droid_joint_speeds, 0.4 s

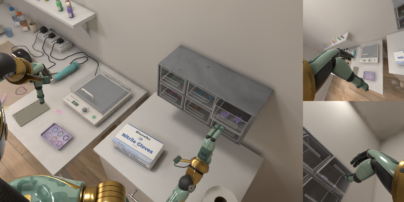R joints -18 15 -119 116 165 2 42, 284 -544 1155, 70 -70 -14, 10 -10 99, 32, tips 12 17 104, 18 61 105, 3 61 105. L joints 148 4 81 64 112 93 -121, 382 -7 1323, 0 0 -100, -100 0 0, 81, tips 13 10 103, 18 -89 104, 3 -89 105. Torso joints 776. Camera -119 -278 1838, 63 -6 -77, -9 -100 0

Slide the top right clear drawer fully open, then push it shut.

[0.06, 0.05, -0.03, -0.09, -0.02, 0.02, -0.01, 0.63, 0.000, 0.008, 0.000, 0.000, -0.003, 0.000, 0.000, -0.004, -0.001, 0.00, 0.00, 0.00, -0.01, 0.00, 0.00, 0.00, 0.00, 0.000, 0.000, 0.000, 0.000, 0.000, 0.000, 0.000, 0.000, 0.000, 0.000]
